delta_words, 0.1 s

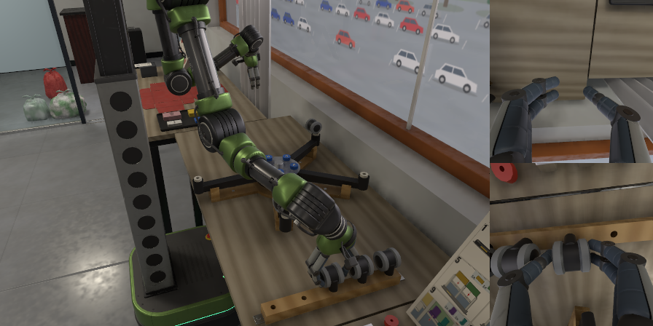R 187 673 616, 0 100 1, -96 0 -30, 48, tips 0 -33 145, 12 32 146, -12 32 147. L 23 518 1609, 9 99 8, -21 -6 98, 36, tips 0 27 145, 12 -26 146, -12 -27 147. Base. Camera 740, -2 50 86, 100 3 0

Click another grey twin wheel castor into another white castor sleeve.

R right 0 close 17t500500500i500494500m500495500 L right 0 tipaway 0 open 1t500500500i500500500m500499500 B500500500
